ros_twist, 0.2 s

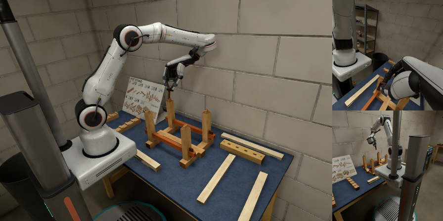R 495 -75 391, -42 0 -91, -27 96 12, 0, tips 30 58 176, 32 81 176, 8 50 103, -13 47 96, -28 47 88. Base. Camera -236 -784 804, 61 64 -47, 68 -72 -10

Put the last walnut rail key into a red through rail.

twist: {linear: {x: -0.001, y: 0.115, z: -0.015}, angular: {x: 0.06, y: -0.06, z: 0.70}}
gripper: {position: 0.000}
thumb: {thumb_x: 0.000, thumb_y: 0.000, thumb_z: 0.000}
index: {index_x: 0.000, index_y: 0.000, index_z: 0.000}
middle: {middle_x: 0.000, middle_y: 0.000, middle_z: 0.000}
ring: {ring_x: 0.000, ring_y: 0.000, ring_z: 0.000}
little: {little_x: 0.000, little_y: 0.000, little_z: 0.000}
cmd_vel: {linear: {x: 0.000, y: 0.000}, angular: {z: 0.00}}
